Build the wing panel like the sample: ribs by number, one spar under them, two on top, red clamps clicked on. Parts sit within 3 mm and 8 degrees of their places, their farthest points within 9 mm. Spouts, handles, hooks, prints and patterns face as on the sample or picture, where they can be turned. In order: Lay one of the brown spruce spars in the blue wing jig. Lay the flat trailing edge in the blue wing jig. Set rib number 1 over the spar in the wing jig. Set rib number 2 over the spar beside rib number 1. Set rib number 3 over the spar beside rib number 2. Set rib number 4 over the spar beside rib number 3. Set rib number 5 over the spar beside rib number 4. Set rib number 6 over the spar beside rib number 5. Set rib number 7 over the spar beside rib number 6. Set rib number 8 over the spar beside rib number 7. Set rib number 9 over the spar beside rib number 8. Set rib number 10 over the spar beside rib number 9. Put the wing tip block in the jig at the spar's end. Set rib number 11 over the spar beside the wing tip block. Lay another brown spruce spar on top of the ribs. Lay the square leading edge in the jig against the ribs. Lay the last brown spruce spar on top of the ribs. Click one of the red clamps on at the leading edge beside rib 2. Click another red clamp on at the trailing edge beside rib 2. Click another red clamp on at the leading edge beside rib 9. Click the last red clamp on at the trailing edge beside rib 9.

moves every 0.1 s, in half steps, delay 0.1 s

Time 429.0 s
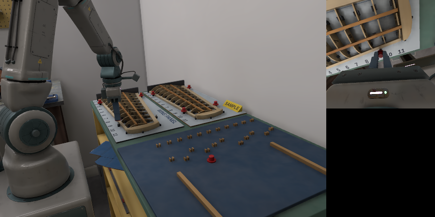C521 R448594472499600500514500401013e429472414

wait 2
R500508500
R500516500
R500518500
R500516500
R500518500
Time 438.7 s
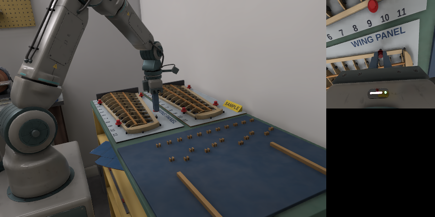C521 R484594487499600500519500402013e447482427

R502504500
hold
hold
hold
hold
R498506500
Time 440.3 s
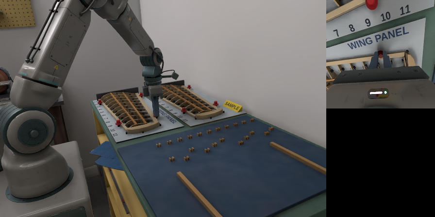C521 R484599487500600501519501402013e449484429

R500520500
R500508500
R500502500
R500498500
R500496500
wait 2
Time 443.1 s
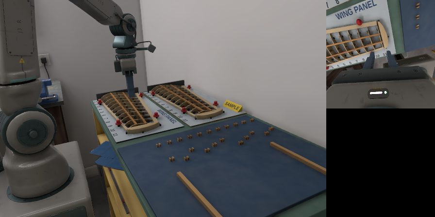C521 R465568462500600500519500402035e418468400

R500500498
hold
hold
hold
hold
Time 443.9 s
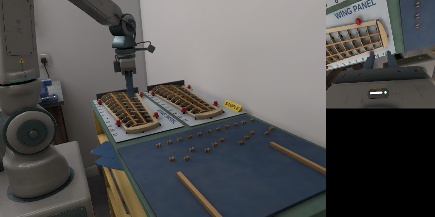C521 R465568461499600500519500402035e418468400

done
